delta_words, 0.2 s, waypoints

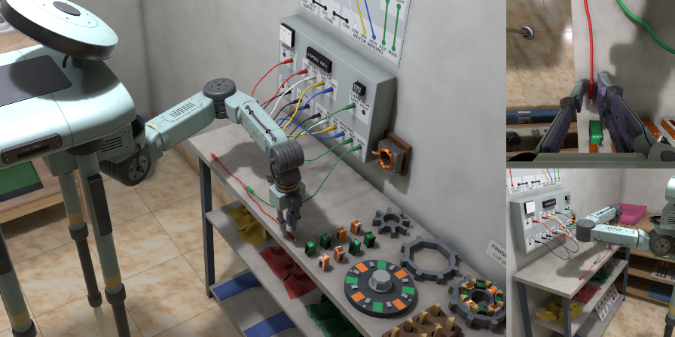R 108 1186 1249, 6 100 4, 84 -7 54, 19. Base. Camera 1223, 1 62 78, 100 -1 0

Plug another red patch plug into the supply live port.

R right 1 down 14 tipaway 0 B500500500
